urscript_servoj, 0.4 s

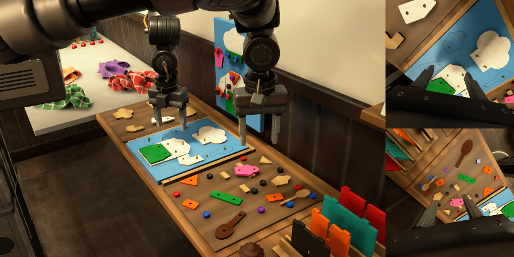R joints 108 37 -126 103 -62 8 82, 522 -311 168, 0 0 -100, -95 33 0, 60. L joints 92 -2 -120 106 -61 -6 61, 406 22 72, 0 0 -100, 71 -70 0, 73. Torso joints 891. Base. Camera 153 -964 607, 27 83 -48, 94 -34 -6
servoj([1.8829, 0.6466, -2.2057, 1.7952, -1.0866, 0.1451, 1.4362]) # right
rq_move(115) # right
servoj([1.6081, -0.0358, -2.0926, 1.8435, -1.0578, -0.1023, 1.0624]) # left
rq_move(86) # left
set_torso([0.891])
set_base([0.000, 0.000, 0.0000])

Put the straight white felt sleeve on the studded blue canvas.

servoj([1.8770, 0.6470, -2.2071, 1.7946, -1.0825, 0.1397, 1.4353]) # right
servoj([1.6528, 0.1445, -2.2123, 2.0187, -0.9608, -0.1820, 0.4166]) # left
set_torso([0.894])
set_base([0.000, 0.000, -0.0001])
